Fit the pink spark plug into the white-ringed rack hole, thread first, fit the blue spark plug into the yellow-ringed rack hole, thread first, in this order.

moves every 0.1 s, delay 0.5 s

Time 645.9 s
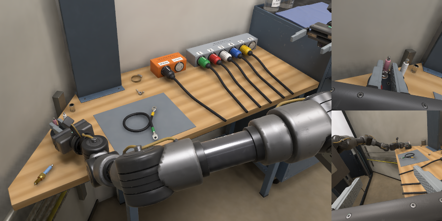C539 R622624497418512444445507583110e727642503 L415666440427512568568500573017e492619351

L508493485474500500500
L507495484473501499500
L506496483472503498500
L506497483472504498500
L506499483473505497500
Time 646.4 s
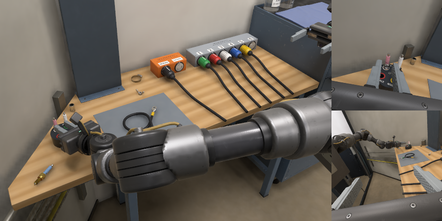C539 R622624497418512444445507583110e727642503 L423661431427522564568511573022e493600345

L506501482473506495500
L505502482474507494500
L505503482474508494500
L504504482474509494500
L505505482475509492500
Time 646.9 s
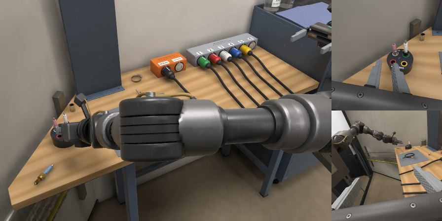C539 R622624497418512444445507583110e727642503 L427658422429551549570543557022e496581343

L504505483476510491500
L504506484477511491500
L504507484478512490500
L504509484478512489500
L504510486480512488500
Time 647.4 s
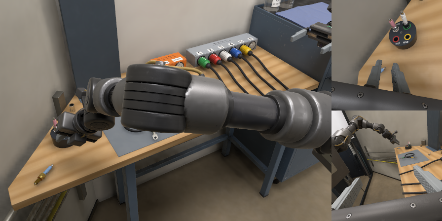C539 R622624497418512444445507583110e727642503 L429659413440575527580556522022e498571350

L504510489482511488500
L503508491485509490500
L502506494490507493500
L501504496495504496500
L500501498498501498500
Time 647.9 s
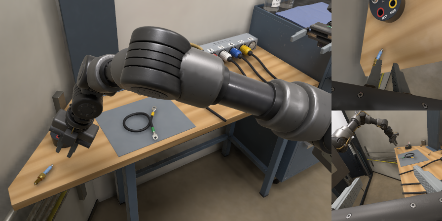C539 R622624497418512444445507583110e727642503 L431663404458591502589542483022e497565365

hold
hold
hold
L496500502
L490501503
